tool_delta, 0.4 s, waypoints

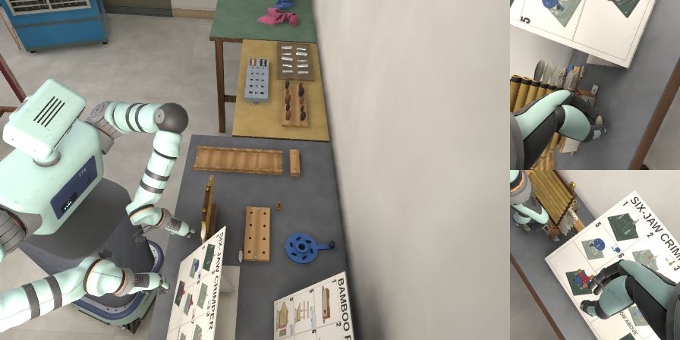R -233 940 320, 0 100 1, 98 0 18, 20, tips 12 23 104, 18 56 105, 3 56 105. L -190 1045 547, 8 95 31, -97 0 24, 5, tips 13 -31 105, 17 -47 106, 3 -49 105. Base. Camera 1063, 4 78 62, 100 -5 0

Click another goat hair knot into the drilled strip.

R500500500500500500499t500500500m499499500 L502500503500500500495t501487496i499508497m500504498 B500500500
